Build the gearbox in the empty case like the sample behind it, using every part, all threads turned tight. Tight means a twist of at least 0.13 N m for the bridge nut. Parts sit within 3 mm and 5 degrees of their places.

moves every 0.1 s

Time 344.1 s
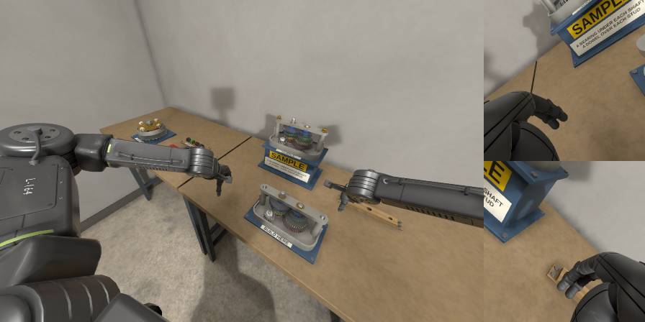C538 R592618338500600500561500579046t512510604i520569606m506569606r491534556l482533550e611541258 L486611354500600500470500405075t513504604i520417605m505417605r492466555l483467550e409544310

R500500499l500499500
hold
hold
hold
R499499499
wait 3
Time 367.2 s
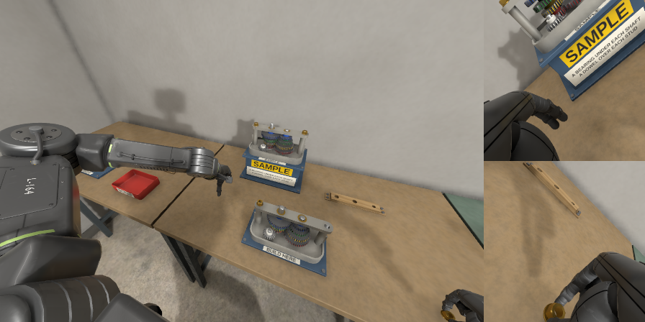C538 R627631269501600500536500593006t512525604i514549606m506536555r492534550l483533545e622559177 L486611354500600500470500405075t513504604i520417605m505417605r492466555l483467550e409544311

R442467541t502511497m500500498r500500498l500501498
R438465543
R437465543500501500500
R437465543m500501499r499501499l500501499e512484573
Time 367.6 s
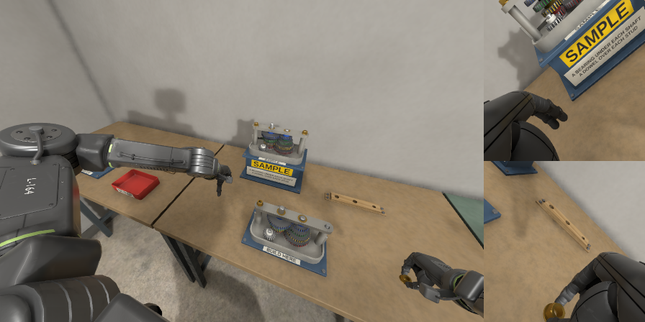C538 R605619285501600499536500593006t513525604i514549606m506537554r492534548l482534544e629557194 L486611354500600500470500405075t513504604i520417605m505417605r492466555l483467550e409544311

R437465543e507481580
R437465543e498476585
R438466543e489473584
R440470541501501501500t503511497r500501499e479466581
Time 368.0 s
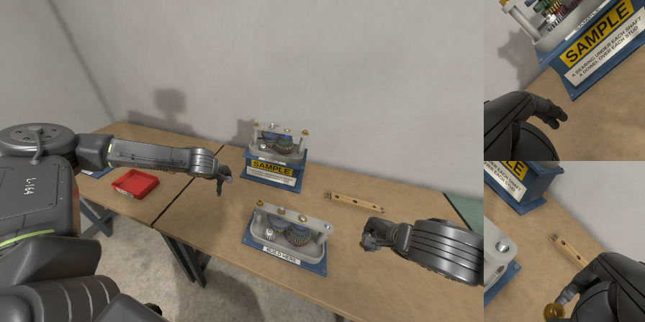C538 R583606301501600499537500593006t513525604i514549606m506537553r491535548l482534543e629548224 L486611354500600500470500405075t513504604i520417605m505417605r492466555l483467550e409544310

R445475537e471460572
R456483529e469460556
R468492521e473470540
R482499512e483485523
